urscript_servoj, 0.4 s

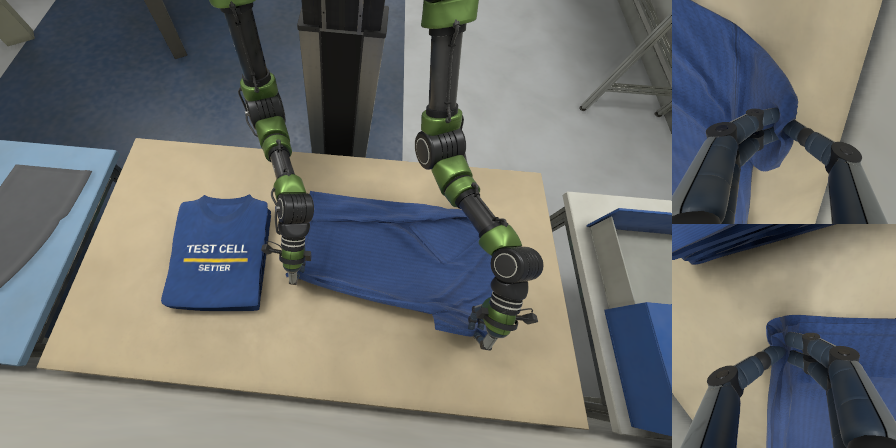R joints -25 4 96 -22 -56 -150, 558 -47 54, 15 0 -99, -99 0 -15, 0, tips 0 -8 143, 12 9 145, -12 9 145. L joints 25 21 82 26 -56 147, 667 437 116, 23 0 -97, 97 -3 23, 1, tips 0 8 142, 12 -11 145, -12 -10 145. Torso joints 673. Base. Camera 770 87 942, -39 -4 -92, -13 99 1
servoj([-0.4341, 0.0720, 1.6714, -0.3907, -0.9718, -2.6165]) # right
rq_move(255) # right
set_thumb([0.000, -0.008, 0.143]) # right
set_index([0.012, 0.009, 0.145]) # right
set_middle([-0.012, 0.009, 0.145]) # right
servoj([0.4388, 0.3673, 1.4293, 0.4530, -0.9687, 2.5743]) # left
rq_move(252) # left
set_thumb([0.000, 0.008, 0.142]) # left
set_index([0.012, -0.011, 0.145]) # left
set_middle([-0.012, -0.010, 0.145]) # left
set_torso([0.673])
set_base([0.000, 0.000, 0.0000])

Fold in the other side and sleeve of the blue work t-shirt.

servoj([-0.4698, -0.0046, 1.7522, -0.4733, -0.9206, -2.5482]) # right
set_thumb([0.000, 0.001, 0.138]) # right
set_index([0.012, 0.002, 0.142]) # right
set_middle([-0.012, 0.001, 0.142]) # right
servoj([0.5071, 0.2139, 1.7565, 0.4913, -1.0981, 2.5915]) # left
rq_move(255) # left
set_thumb([0.000, -0.001, 0.138]) # left
set_index([0.012, -0.003, 0.142]) # left
set_middle([-0.012, -0.003, 0.142]) # left
